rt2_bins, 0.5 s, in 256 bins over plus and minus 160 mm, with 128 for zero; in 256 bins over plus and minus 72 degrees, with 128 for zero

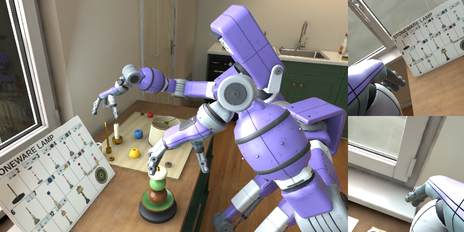R 607 -412 216, 19 24 -95, 77 -64 0, 96, tips 15 -12 123, 24 105 125, 6 106 125, -10 40 66. L 493 230 362, 0 0 -100, -91 42 0, 96, tips 15 12 123, 21 -106 124, 4 -106 125, -13 -107 122. Base. Camera 675 669 722, -31 -84 -44, -94 34 3

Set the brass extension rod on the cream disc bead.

0 128 128 108 128 128 128 74 128 139 128 128 112 129 128 111 128 128 128 128 128 128 128 128 128 128 0 128 128 128 128 128 128 128 128 128 128 128 128 128 128 128
